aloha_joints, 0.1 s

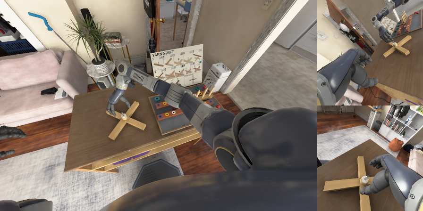R joints -6 67 -55 36 90 -91 -68, 487 82 127, -28 -5 -96, -30 95 3, 83, tips 15 -3 125, 21 95 127, 4 97 125, -12 96 122, -27 88 110. L joints 98 64 -63 73 117 -94 -75, 382 473 244, 26 -32 -91, -58 70 -41, 56, tips 15 -11 125, 21 -82 126, 4 -82 125, -13 -83 122, -27 -84 109. Torso joints 673. Base. Head -19 56. Camera 101 -19 670, 53 -18 -83, -32 -95 0
[1.702, 1.110, -1.095, 1.272, 2.038, -1.637, -1.312, 0.59, 0.015, -0.011, 0.125, 0.021, -0.082, 0.126, 0.004, -0.082, 0.125, -0.013, -0.083, 0.122, -0.027, -0.084, 0.109, -0.111, 1.161, -0.952, 0.621, 1.571, -1.587, -1.181, 0.87, 0.015, -0.003, 0.125, 0.021, 0.095, 0.127, 0.004, 0.097, 0.125, -0.012, 0.096, 0.122, -0.027, 0.088, 0.110, 0.673, 0.000, 0.000, 0.000, -0.329, 0.976]

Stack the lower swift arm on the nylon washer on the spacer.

[1.703, 1.110, -1.095, 1.276, 2.038, -1.636, -1.310, 0.59, 0.015, -0.011, 0.125, 0.021, -0.083, 0.126, 0.004, -0.082, 0.125, -0.013, -0.083, 0.122, -0.027, -0.084, 0.109, 0.072, 1.071, -0.956, 0.882, 1.511, -1.538, -1.000, 0.68, 0.015, 0.008, 0.124, 0.021, 0.087, 0.125, 0.004, 0.084, 0.125, -0.013, 0.085, 0.122, -0.027, 0.078, 0.109, 0.672, 0.000, 0.000, 0.000, -0.327, 0.975]
